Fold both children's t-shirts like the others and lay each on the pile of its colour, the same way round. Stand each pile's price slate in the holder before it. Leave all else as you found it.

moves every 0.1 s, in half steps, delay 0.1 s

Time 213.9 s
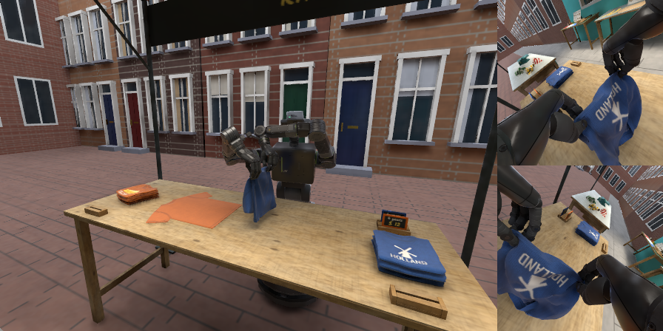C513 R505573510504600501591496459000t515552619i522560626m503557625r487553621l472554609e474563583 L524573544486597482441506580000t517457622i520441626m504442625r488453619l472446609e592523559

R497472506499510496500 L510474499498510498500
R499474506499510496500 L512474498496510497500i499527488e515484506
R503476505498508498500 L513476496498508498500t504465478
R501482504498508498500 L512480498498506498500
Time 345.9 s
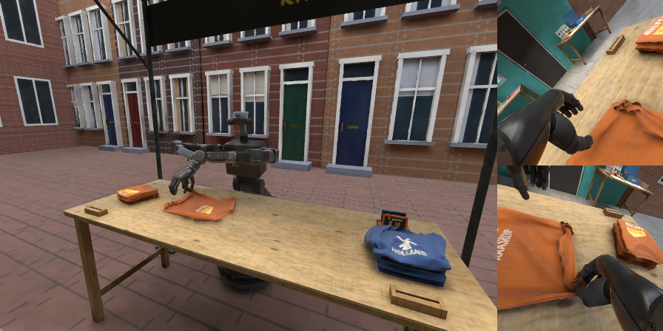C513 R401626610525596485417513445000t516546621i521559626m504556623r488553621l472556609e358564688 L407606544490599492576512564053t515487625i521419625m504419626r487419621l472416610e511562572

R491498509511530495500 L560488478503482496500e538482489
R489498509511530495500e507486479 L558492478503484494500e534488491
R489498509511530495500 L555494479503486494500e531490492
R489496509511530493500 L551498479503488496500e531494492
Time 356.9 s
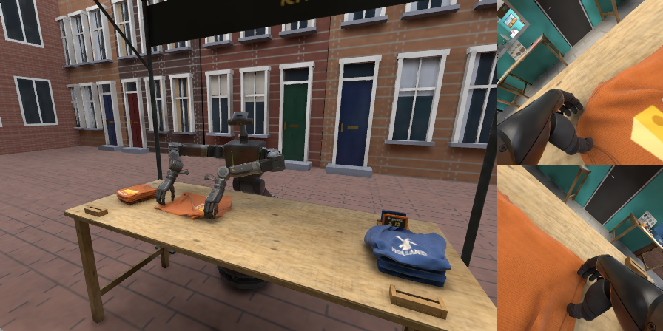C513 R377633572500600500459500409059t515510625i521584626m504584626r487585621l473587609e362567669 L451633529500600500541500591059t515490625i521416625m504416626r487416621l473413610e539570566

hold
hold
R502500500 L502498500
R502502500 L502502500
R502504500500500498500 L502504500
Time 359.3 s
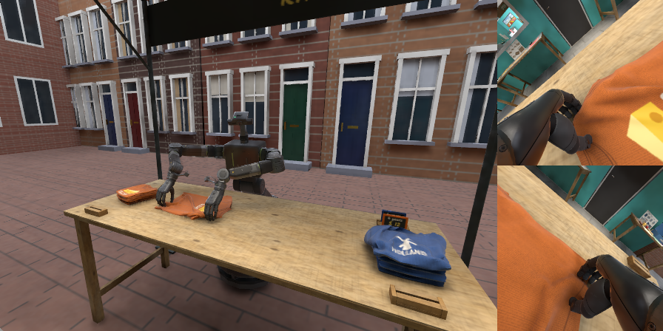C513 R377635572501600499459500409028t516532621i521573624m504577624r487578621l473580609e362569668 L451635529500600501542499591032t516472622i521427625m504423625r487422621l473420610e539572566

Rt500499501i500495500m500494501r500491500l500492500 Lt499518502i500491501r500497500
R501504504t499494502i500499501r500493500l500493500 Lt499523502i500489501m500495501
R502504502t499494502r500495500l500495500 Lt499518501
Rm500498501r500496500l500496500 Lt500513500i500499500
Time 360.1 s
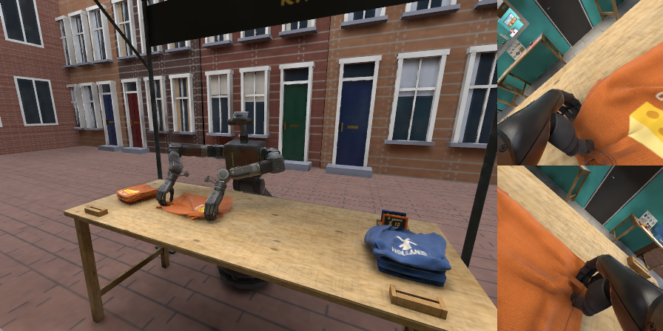C513 R377635572500600499459499409029t515526624i521570625m504572625r487569622l473571609e362569668 L451635529500600500542500591055t515489625i521420626m504420626r487423621l473421610e539572566

Rt500490500i500507500m500506500 L502506500t502475495i500511498m500507498r500502500l500502500
Rt500491500i500505500 Lt501488498i500507499m500506499r500505500l500505500
Rt500493500i500505500m500504500 L502504502t500499501m500505500r500507500l500507500
Rt500494501m500503501 L502504502t499505503i500502501r500507500l500507500
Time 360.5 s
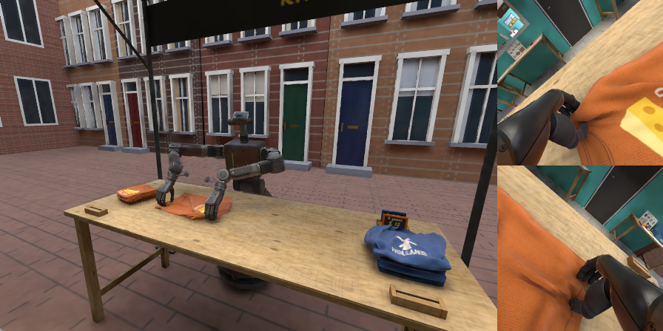C513 R377635572501600499459500409045t515517624i521577625m504577625r487577622l473579609e362569668 L451635528500600500541500591020t516464621i521430624m504428624r487428621l473426610e539572566

Ri501503500 Lt499506502i500501501m500502501r500505500
L504506503t499506502m500502501r500504500l500504500
R501506504t500505499i500499500m501500500r500495500l500496500 Li500501500r500503500l500503500
Rt501512499i500494500m500498500 Lt500505501
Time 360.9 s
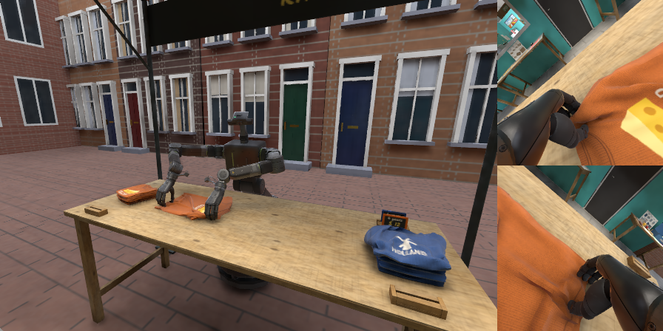C513 R377635572501600499459500409049t515515625i521579625m504578625r487577622l473579609e362569668 L451635528499600500541501591021t516467623i521431625m504431625r487434621l472432610e539572566

Rt501520496i499490499m500496499l500496500 Lm500501500r500502500l500502500
Rt501519496i500490499m500494499l500498500
Rt501517495i500489498m500493499r500497500l500496500 L503508505t499505501i500500501r500500501
Rt501508498i500492499m500494500r500496500l500495500 Lt499508501i500498500m500498500r500496500l500496500
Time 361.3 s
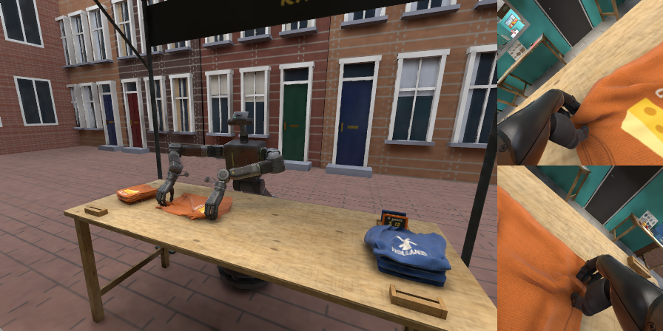C513 R377635572501600499459500409023t516534621i521570624m504573624r487573622l472575609e362569668 L451635528500600500541501591022t516468623i521432625m504431625r487436621l472434610e539572566

Rt500500501i500496500r500495500l500495500 L503506505t499510502i500496501m500496501r500492500l500492500
R502504502t499495503i500500501m500498501r500495500l500495500 Lt500510501i500496500m500496500r500492500l500491499
R502506502t499493503r500496500l500496500 Lt500510501i500496500m500497500
Rt499494502r500496500l500497500 Lt500510501i500496500m500497500
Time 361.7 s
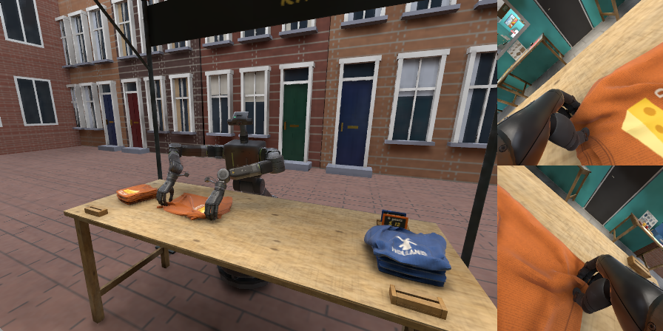C513 R377635572501600499459499409016t516535622i521564624m504568624r487566622l472568609e362569668 L451635528500600500541500591032t515475623i521428625m504428625r487427622l472425609e539572566

Rm500499501r500497500l500497500 Lt500509502m500499500l500499500
Rt500496501i500502501 Lt501508502
Rt500496501m500500501l500499500 Lt501503501i500501500m500501500r500504500l500504500
Rt500495502i500503501m500501501r500503500l500503500 Lt501493499i500504499m500502499l500505500
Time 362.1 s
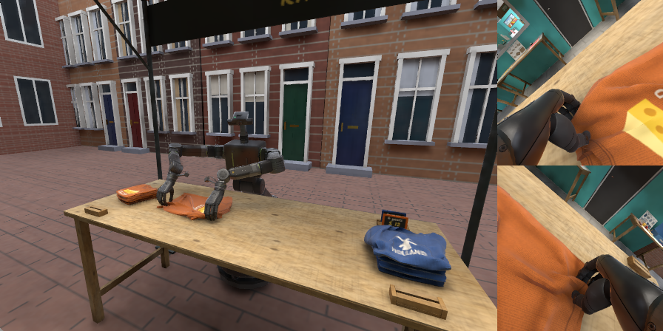C513 R377635572500600499459499409019t515532623i521564624m504567624r487563622l472565609e362569668 L451635528500600500542500591037t514478624i521426625m504427625r487428622l472425609e539572566

Rt500493502i500504501m500502501r500506500l500506500 Lt502484497i500509499m500504499
Ri500505501r500506500l500506500 Lt502478495i500511498m500506499r500502500l500502500
R502506502t500499501i500502501m500501501r500499500l500499500 Lt502481495i500509498r500502500l500502500
Rt500506499i500497500m500499500r500495500l500495500 L502504500t501487496i500508498m500506499r500504500l500504500
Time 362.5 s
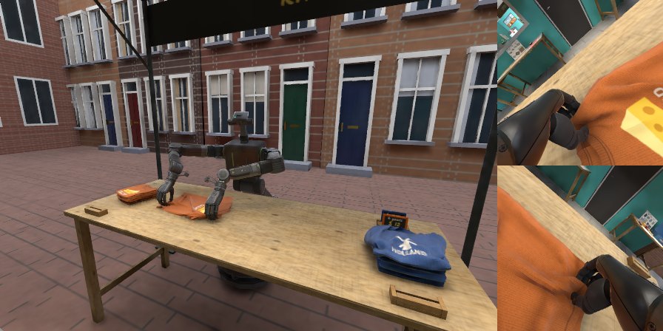C513 R377635572501600499459499409023t515530624i521567625m504568625r487569622l472571609e362569668 L451635529500600500542500591013t516462621i521435624m504432624r487431622l472429609e539572566

Rt501513496i500493498m500497499 Li500506499m500506499r500505500l500505500
Rt501516495i500492498m500496499r500496500l500496500 L504504503l500505500
Rt501508498i500495499 L504504503i500504499m500503500r500504500l500504500
Rt500500501i500499500m500499500 Lt500500501i500503500r500503500l501503500
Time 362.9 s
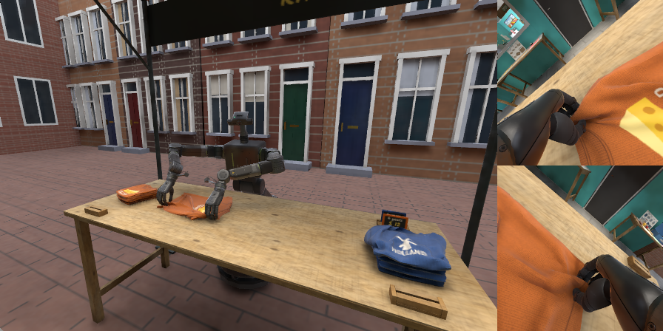C513 R377635572501600499459500409004t516543620i521560624m504564624r487562622l472564609e362569668 L451636528500600500541500591002t517456619i521440623m504438623r487437622l472435609e539572566

Rt500496502i500501501m500500501r500498500l500499500 Lt499503502i500501501m500500501
Rt499495502l500498500 L504506503t499506503i500500501r500502500l500502500
R501506504t499495502i500501501r500498500 Lt499506503i500499501m500500501r500502500l500502500
Rr500498500l501498500 Lt499506502r500502500l500502500
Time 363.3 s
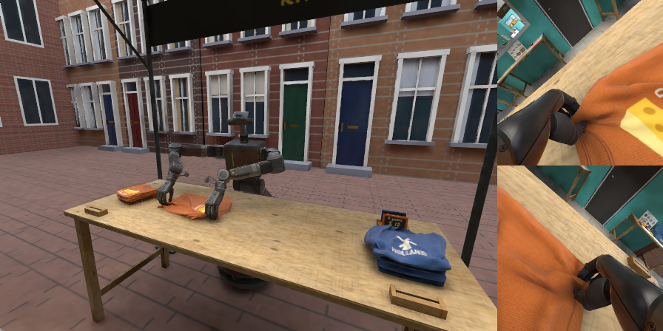C513 R377635572501600499459499409008t516539622i521561624m504564624r487561622l472563609e362569668 L451635528499600499541501591005t516458621i521440624m504438624r487439622l472438609e539572566

Rt500502500i500499500m500499500 Lt500501500i500501500m500501500r500502500l500502500
Rt501507498i500496499m500497500 Lt501495498i499504499m500503499
Rt501514495i500492498m500495499r500499500l500499500 Lt501489496i499507498m500505499
Rt502515494i500491498m500495499 Lt501489496i499507498
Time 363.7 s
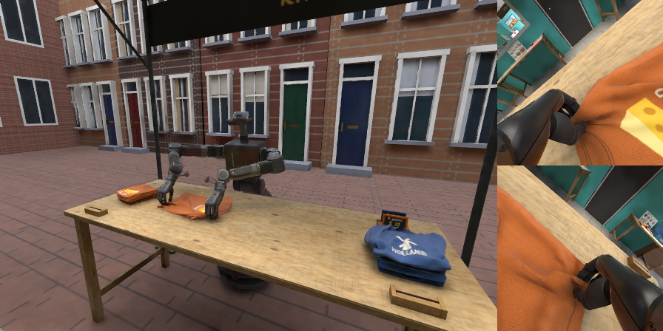C513 R377635572501600499459499409002t516543622i521559624m504561624r487559622l473561609e362569668 L451635528499600500541501591001t516457621i521441624m504440624r487442622l472440609e539572566

Rt501513494i499492497m500496499r500499500l500498500 Lt501489496i500507498r500501500
Rt501513494i499491497m500496499r500498500 Li500508498m500503499l500501500
Lt501489496m500504499r500502500
Rl500499500 Li500509498l500502500
Lt501488495
Lt501487495i499510497m500504499r500502500l500502500
Rt502513495m500496499 Lm500505499
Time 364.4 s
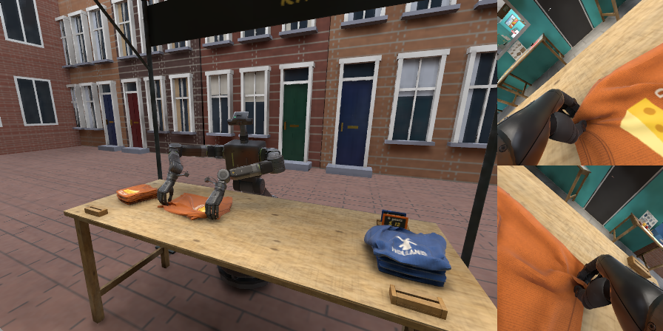C513 R377635572501600499459499409000t516544621i520559624m504559624r487557622l473558609e362569668 L451635528499600499541501591000t516457622i521441624m504442624r487444622l472442609e539572566

hold
Ri500490497r500499500 Lt501486494i500511497l500501500
Rt502514494l500499500 Lm501505498r500501500
hold
R501502504r500499500 L503504506t501485494i499511496l500501500
R503490506i499489497m500496499l500499500 L505492509m500505498
R505478509504502503500 L507480511503502496500r500501500
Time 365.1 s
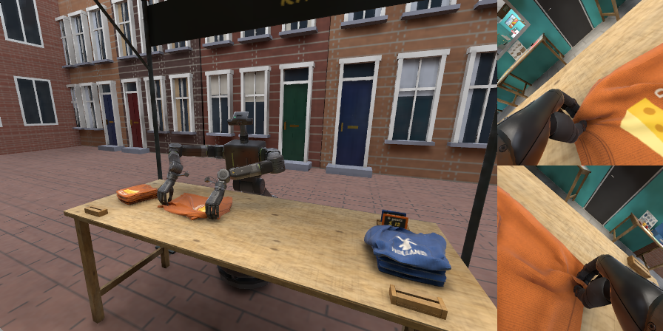C513 R377635572501600500459500409000t516544622i521559625m504559624r487555622l472557609e362569669 L451635529500600500541500591000t516457622i521441625m504442625r487446622l472444609e539572566

R507464511i499489496 L508466513i500512496m500506498
R508458515502500500500t502515494i500489496m501495499r500499500l500499500 L508458517t502484493l501501500
R507458519502500498500 L511456522502500500500
R509458523504500499500 L513456524502500498500r500501500
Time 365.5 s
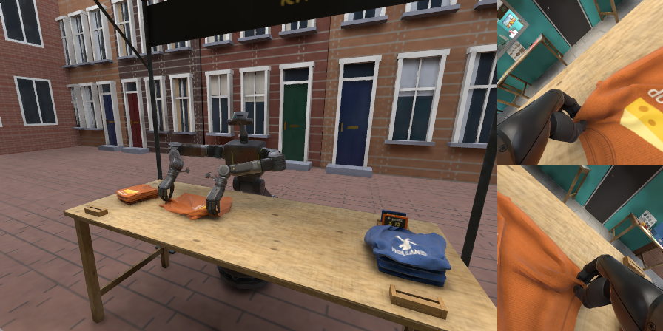C513 R378627575500600501458501409000t516543622i521558625m504558625r487554622l472556609e361566671 L453628532501600501542499591000t516457622i522441625m504443625r487447622l473445609e541568566

R512458528t501516493i499488496m500495498r500499500l500499500 L516460529502500498500
R514456532504500499500 L518458533502500498500e512470504
R515458536504500499500 L519456537
R515454538504500499500r500499500 L519454539502500498500
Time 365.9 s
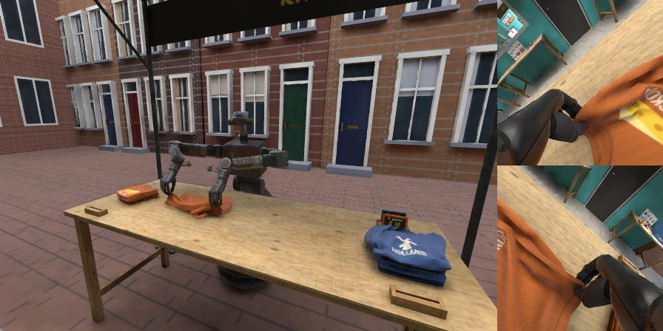C513 R380619581501600504458504409000t516543622i521558625m504558625r487553622l472555609e360563676 L456619538502600502542498591000t517457622i522442625m504443625r487448622l473445609e545563567

R515454538504500499500t502517493e499478524 L519454539504500499500
R515454536 L519454537
R515452534504500499500l500499500 L519452535
R515454534i499487495m500494497 L519454535502500498500
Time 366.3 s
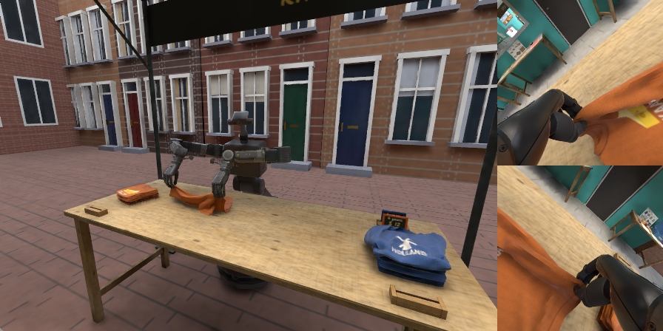C513 R383610589502600506458506409000t516544623i521559626m504558625r487553622l472555609e360559681 L459610546502600503542496591000t517457622i522442625m504444625r487448622l473445609e549558568

R516452532504500499500 L517452535
R516454532 L517454535504500499500
R516454532502500498500 L518454533
R514458530502500498500 L518458531
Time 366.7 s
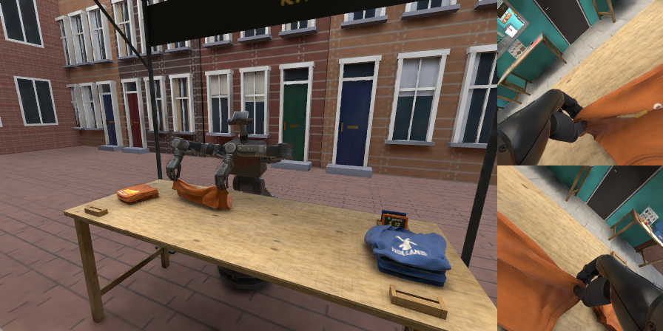C513 R386599596503600508458508410000t516544623i521559626m504557625r487553622l472554609e360557686 L463600554503600505542494591000t517457622i522442625m504444625r487448622l473445609e551553569

R512458528502500498500 L516458531
R513462526504500499500 L514462528502500498500
R513464524 L513464526e507476509
R511468522e503488510 L511470522
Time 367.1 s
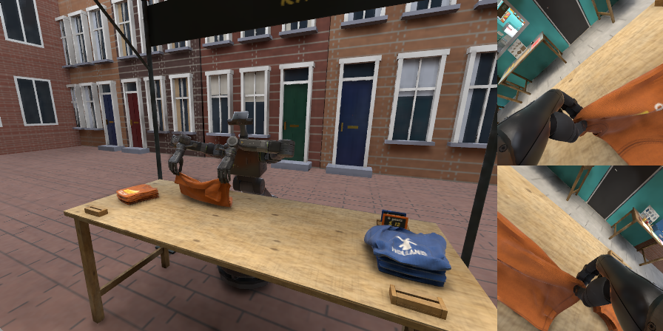C513 R388592602504599510458510410000t516544623i521559626m504557625r487553622l472554609e360555688 L465592559504600506542493591000t517457622i522442625m504444625r487448622l473445609e553549571

R509472519e502488512 L511472520
R508478515502500500500e503486508 L510478516502500500500
Re502492502
L502496502
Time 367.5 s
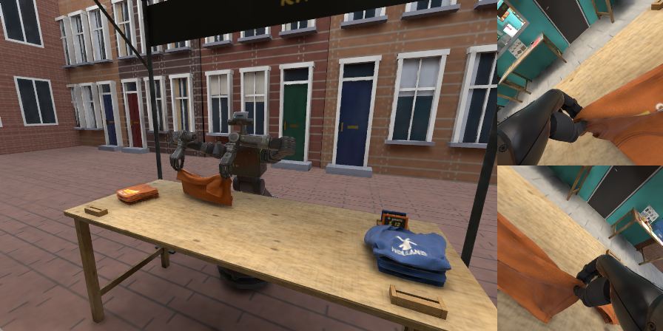C513 R389589604504599510458511410000t516544623i521559626m504557625r487553622l472554609e361553690 L467589562504600507542492591000t517457622i522442625m504444625r487448622l473445609e554547572

hold
hold
hold
hold
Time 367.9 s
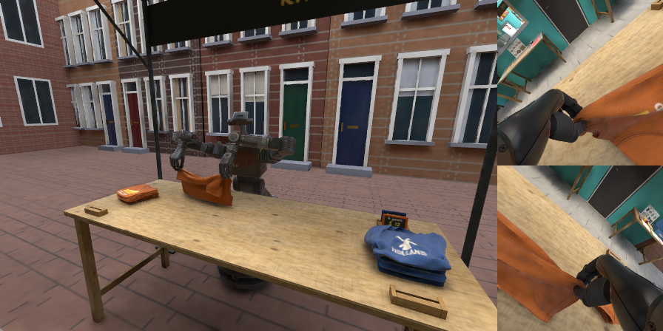C513 R389589604504599510458511410000t516544623i521559626m504557625r487553622l472554609e361553690 L467589562504600507542492591000t517457622i522442625m504444625r487448622l473445609e554547572

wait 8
R498498500 L502500498
R495500495 L503500494
R491500493498500500500 L503500490
R489500492 L504500488498500502500
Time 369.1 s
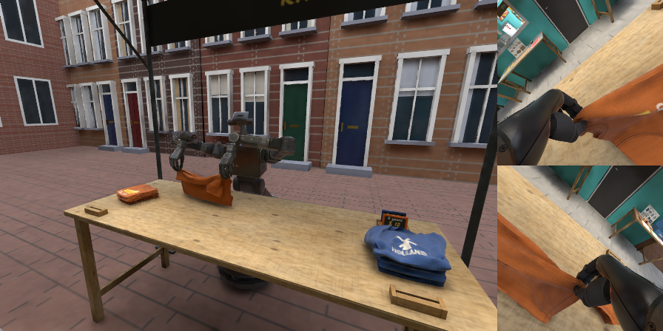C513 R387589603504599510458511410000t516544623i521559626m504557625r487553622l472554609e360553690 L467589560504600507542492591000t517457622i522442625m504444625r487448622l473445609e554547572

R489500494498498498500 L504502488
R493500495 L503502492
R496500497 L503500496
L502498498
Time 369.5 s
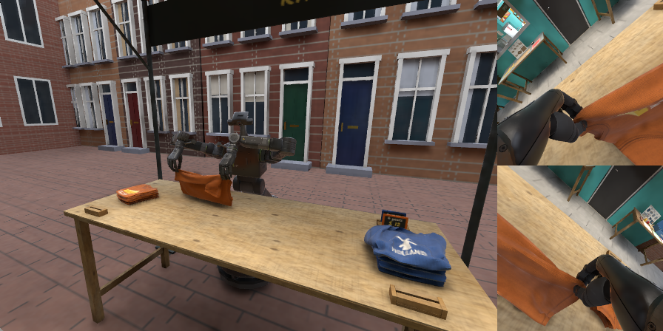C513 R386590602505599509459511409000t516544623i521559626m504557625r487553622l472554609e360554690 L467590558503600506542493591000t517457622i522442625m504444625r487448622l473445609e555548571

R502498500
hold
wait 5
R499504494500500502500 L499506494
R494512487 L496514487
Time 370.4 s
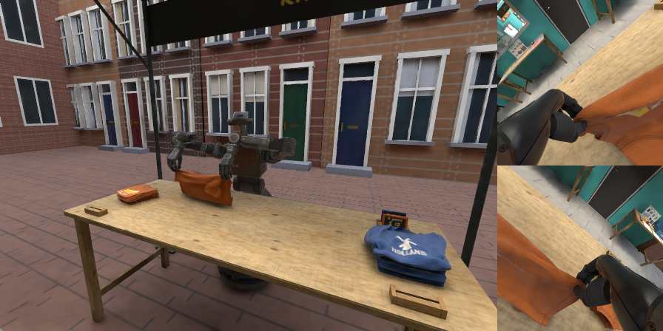C513 R385590601505599509459510409000t516544623i521559626m504557625r487553622l472554609e360554690 L467590558503600506542493591000t517457622i522442625m504444625r487448622l473445609e555548571

R491520481498500502500 L495522481
R489524478 L493522479498500502500
R489526476 L491526477
R487526474498500502500 L491528475
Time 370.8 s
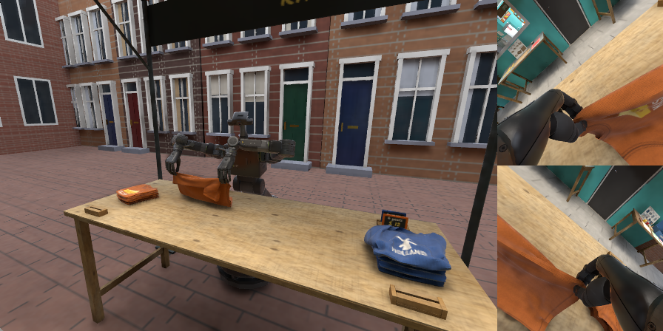C513 R382596596504600508459509409000t516544623i521559626m504557625r487553622l472554609e360555687 L464596553503600505542494591000t517457622i522442625m504444625r487448622l473445609e553551570

R488530472 L490530470498500502500
R486532470496502501500 L490532470
R484534468496502501500 L488534468498498502500
R484534468495500503500 L488536468e489516494
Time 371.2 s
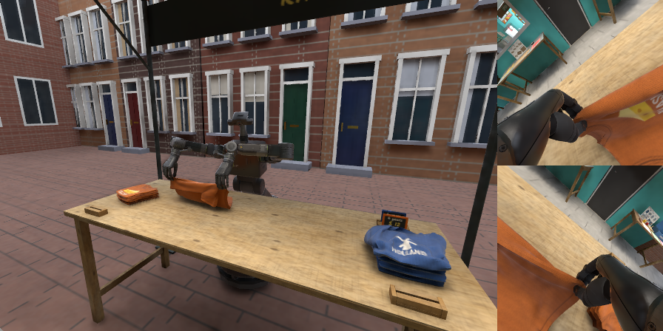C513 R380602590503600506458507409000t516544623i521559626m504557625r487553622l472554609e360558683 L462603547502600504541495591000t517457622i522442625m504444625r487448622l473445609e551556568

R484534468 L488536468498500502500e484512496
R485536466498500502500 L489538466e487520494
R485536466496500501500 L487536466498500502500e485522494
R485540466495500503500 L487542466498500502500
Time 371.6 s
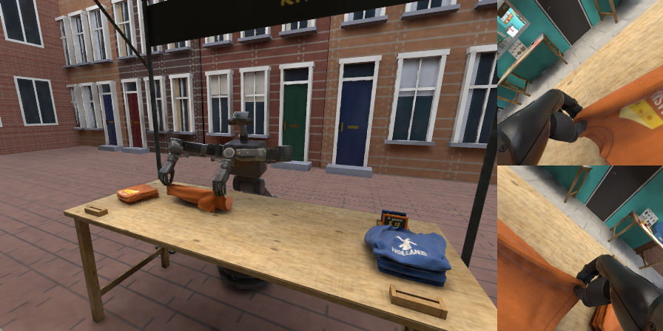C513 R376610582502600505459505409000t516544623i521559626m504557625r487553622l472554609e360560678 L459611540502600504541496591000t517457622i522442625m504444625r487448622l473445609e548559567

R483538465495500503500 L486538468496500501500
R487540466496500501500 L486540468496500501500
R486538468496500501500 L486536468
R486536468e506510473 L486536468498500502500
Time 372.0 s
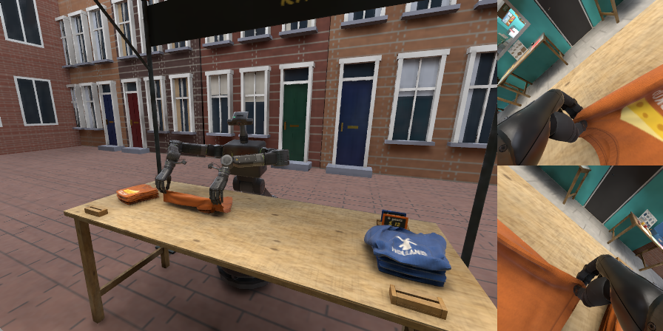C513 R372619575501600502459502409000t516544623i521559626m504557625r487553622l472554609e361564673 L456619533501600502542498591000t517457622i522442625m504444625r487448622l473445609e544564566

R486534468496500501500e508506469 L488534470
R486530468e508510469 L488532468498500502500
R486528470498502502500 L488528470
R488526470498500502500 L488528472498500502500
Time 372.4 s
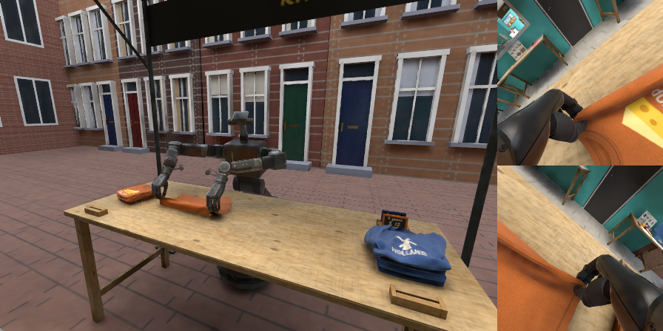C513 R369626568500600501458501409000t516544623i521559626m504557625r487553622l472554609e362566667 L453626526501600501542499591000t517457622i522442625m504444625r487448622l473445609e540568566

R488522470498500502500 L488522472
R490518472 L489518474
R489516476 L491514477
R491512481m501495498 L493512481
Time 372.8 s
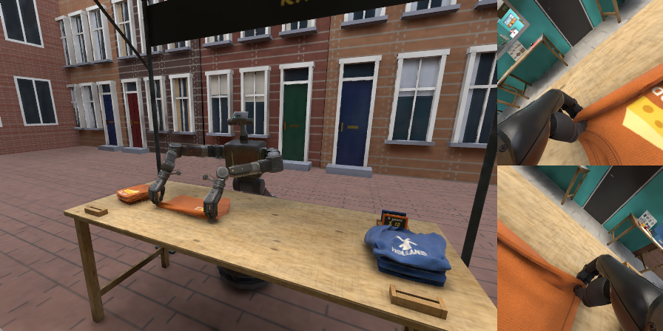C513 R367631562500600500458500409000t516544623i521559626m504557625r487553622l472554609e364568662 L450631520500600500542500591000t517457622i522442625m504444625r487448622l473445609e536572566

R494506487t501511495i499490496m501496498r500501500l500501500 L496506485t500489496i499510497m500504499r500499500l499499500
R497500492t500499500i500496499m500499500r500505500l500505500 L497500490t499500500i499503499m500499500r500495500l499495500
R499496494t499489501i500503499m500504500r500509500l500508500 L499498494t499510502i499497500m500495500r500492499l500491500
R499496494t499490502i500501500m500502501r500506500 L499498494t499509502i500499500m500497500r500494500l500494500
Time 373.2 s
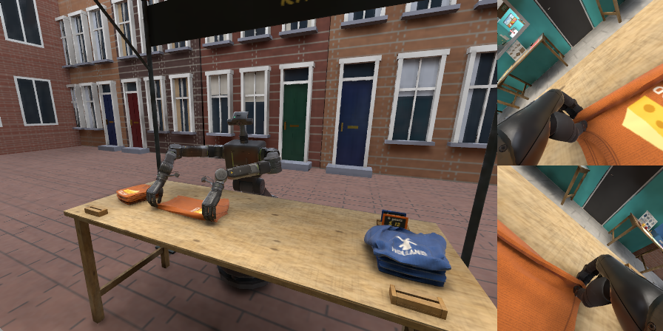C513 R365632559500600500458500409006t516538623i521559625m504559625r487559622l472560609e365569660 L449632517500600500542500591006t516462624i521441625m504441625r487442621l472439609e534573566

R499498492t499485501i500508500m500508500r500509500l500508500 L499498494t499515501i500492500m500492500r500491500l500492500
R499498492t500494501i500503500m500503500r500503500l500504500 L497498494t499505500i500498500m500498500r500497500l500498500
R497494492t500493500i500507500m500507500r500507500l500508500 L497496494t500507500i500493500m500494500r500493500l500493500
R497492494t500499500i500502500m500502500r500502500l500503500 L497494492t500501500i500498500m500498500r500497500l500497500
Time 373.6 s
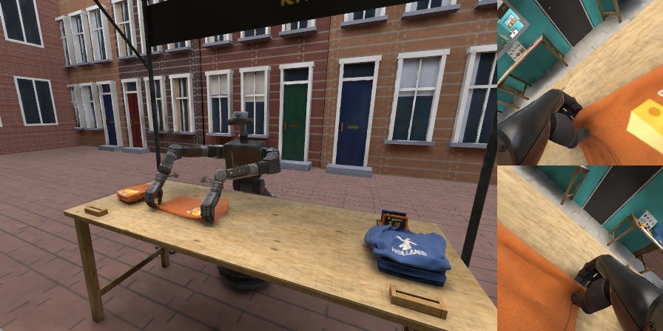C513 R364632558500600500458500409020t515529624i521564625m504564625r487564622l472566609e366569658 L448632516500600500542500591020t515471624i521436625m504436625r487436622l472434609e533573566

R499488494t500494500i500507500m500507500r500507500l500507500 L499488492t500507500i500493500m500493500r500492500l500492500
R499482494t500498500i500502500m500502500r500502500l500502500 L499484494t500502500i500498500m500498500r500498500l500498500
R499474494t500493500i500507500m500507500r500507500l500507500 L499474494t500507500i500493500m500493500r500493500l500494500
R500464498t500498500i500502500m500502500r500502500l500502500 L500464498t500502500i500498500m500498500r500498500l500498500e492480501
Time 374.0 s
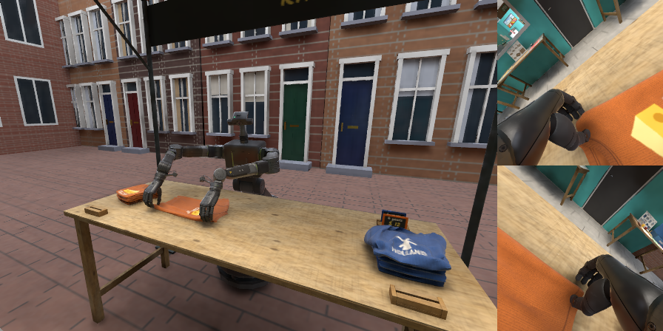C513 R364629556500600500458500409030t515524624i521570625m504570625r487570622l472572609e366569657 L447629514500600500542500591030t515476624i521431625m504431625r487430622l472428609e532572566

R505446509t500493500i500507500m500507500r500507500l500507500 L505446509t500507500i500493500m500493500r500493500l500493500e504468501
R511430522t500498500i500502500m500502500r500502500l500502500e495466520 L511432522t500502500i500498500m500498500r500498500l500498500
R519428537t500493500i500507500m500507500r500507500l501507500 L517430535t500507500i500493500m500493500r500493500l500493500
R524436546t500498500i500501500m500501500r500502500l501501500 L522438543t500502500i500498500m500498500r500498500l500498500
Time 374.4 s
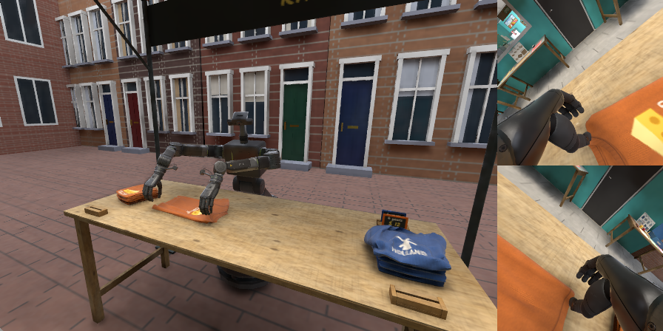C513 R365617560500600499458499409041t515519624i521575625m504575625r487576622l472578609e365563661 L449617517500600500542500591041t515481624i521425625m504425625r487424622l472423609e535565566

R528448556t500493500i500506500m500506500r500507500l500506500 L527450554t500507500i500494500m500493500r500494500l501493500
R532454563t500498500i500501500m500501500r500501500l500501500 L530454561t500502500i500499500m500499500r500499500l501499500
R533464569t500493500i500507500m500507500r500506500l500505500 L533462567t500507500i500493500m500494500r500493500l501494500
R534474571l500504500e488488555 L533472569m500495500l500497500e538476505
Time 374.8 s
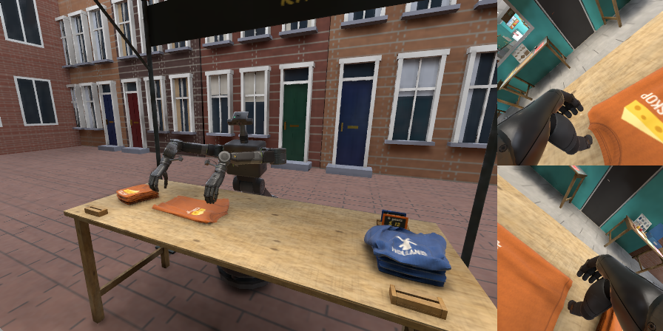C513 R371608572499600499458499409051t515514624i521580625m504580625r487580622l472582609e362560672 L454608529500600500542501591051t515486624i521420626m504420625r487420622l473417609e544560567

R534484571l500504500 L533482569l500496500
R536490574l500502500 L535490569
R536492574 L534494571
R535494569 L533494569
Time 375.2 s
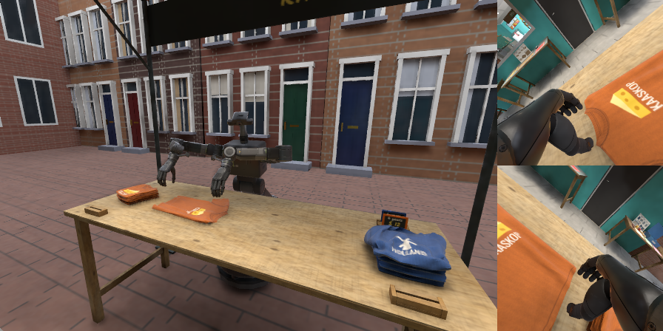C513 R379605589499600499458499409059t515510624i521584625m504584625r487584622l472587609e359559684 L462606546500600499542501591060t515490624i521416625m504416625r487415622l473413609e551557568

R522496545 L522496545
R509498519
hold
hold
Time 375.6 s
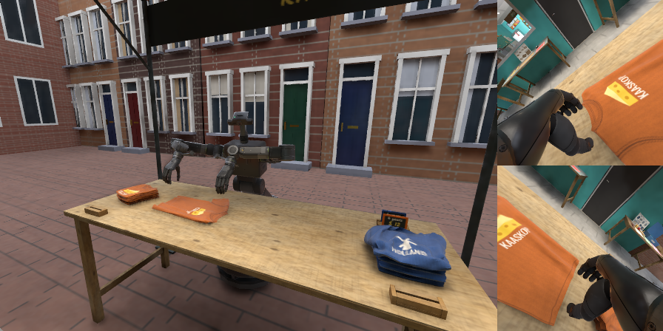C513 R381606593500600500458500409059t515510624i521584625m504584625r487584622l472587609e359560688 L463606549500600500542500591060t515490624i521416625m504415625r487415622l473413609e554557569

L502498502
R502502500 L501502506
R502510500 L499510510
R502524500 L494524511e488502498
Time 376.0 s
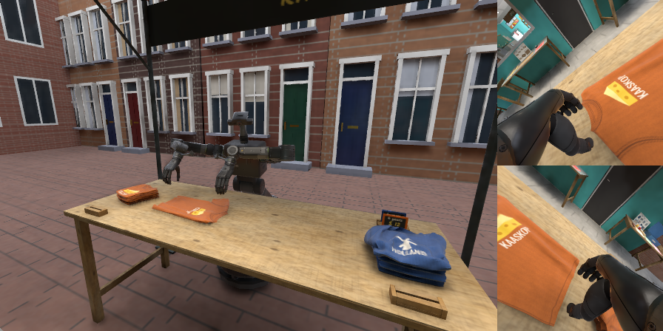C513 R381607593500600500458500409059t515510624i521584625m504584625r487584622l472587609e359561688 L463607550500600500542500591060t515490624i521416625m504415625r487415622l473413609e553557568

R500532498 L492530511e490508497
R500536498 L494534513e486512496
R500538500 L496540516
R500540500e498510498 L494540513
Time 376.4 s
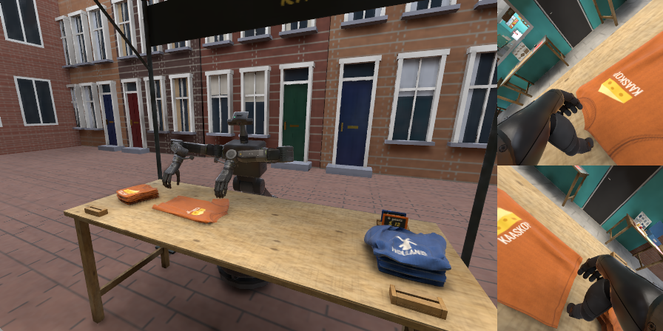C513 R380614592500600500458500409059t515510624i521584625m504584625r487584622l472587609e358563687 L461614553500600500542500591060t515490624i521416625m504415625r487415622l473413609e551559568

R500542500500500500500e501508492 L496542512
R500544498e499510494 L496544512
R502542498 L497544510
R502542500 L499546508
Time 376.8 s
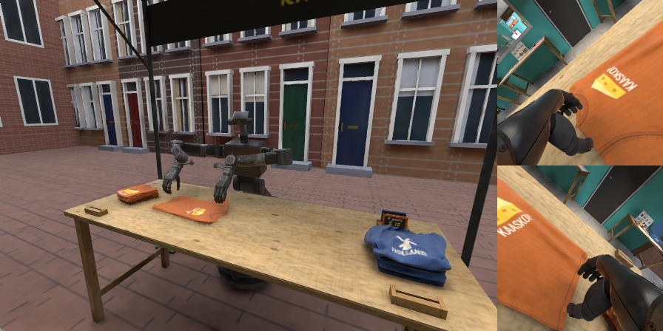C513 R380624592500600500458500409059t515510624i521584625m504584625r487584622l472587609e358565686 L460624555500600500542500591060t515490624i521416625m504415625r487415622l473413609e549564567

R502536500 L499536504
R502534500 L501534504
R502528500 L501528504
R502518500 L502522502
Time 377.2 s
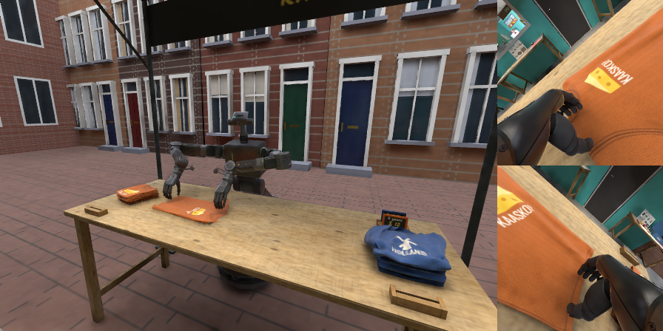C513 R380632592500600500458500409059t515510624i521584625m504584625r487584622l472587609e358568685 L460632555500600500542500591060t515490624i521416625m504415625r487415622l473413609e548568566

R502508502
hold
hold
hold
L502500500
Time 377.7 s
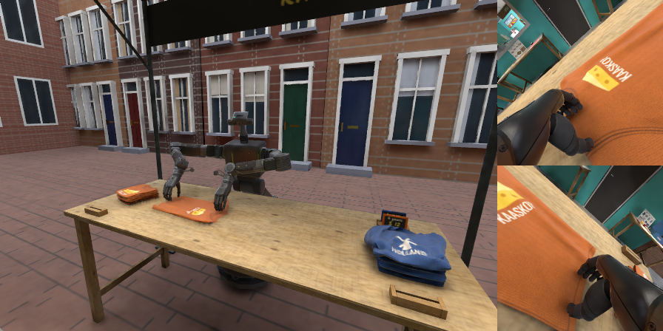C513 R380632592500600500458500409059t515510624i521584625m504584625r487584622l472587609e358569685 L460632555500600500542500591060t515490624i521416625m504415625r487415622l473413609e548569566

R502502500 L502502500
R502504500 L502504500
R502504500 L502504502
R502504502 L502506502
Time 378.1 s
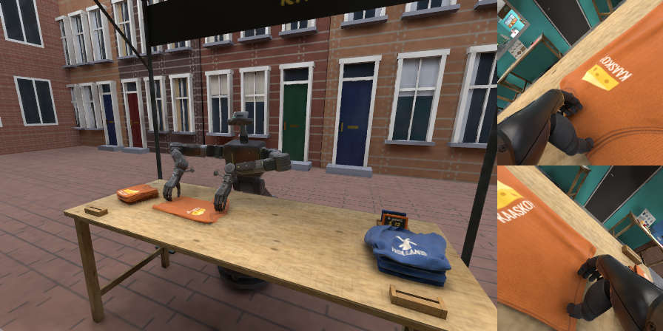C513 R380634592500600500458500409059t515510624i521584625m504584625r487584622l472587609e358569685 L460634555500600500542500591060t515490624i521416625m504415625r487415622l473413609e548570566

R504504503 L502506502
R504504503 L502506500
R502504500 L502504500
R502506500 L502504500
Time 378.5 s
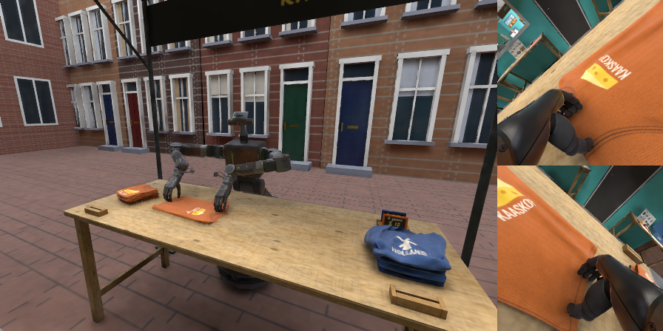C513 R380635592500600500458500409059t515510624i521584625m504584625r487584622l472587609e358570685 L460635555500600500542500591060t515491624i521416625m504416625r487415622l473413609e548570566

R502506500 L502506500
Lt501500500
Rt501500500
hold
Rt501500500 Lm501500501
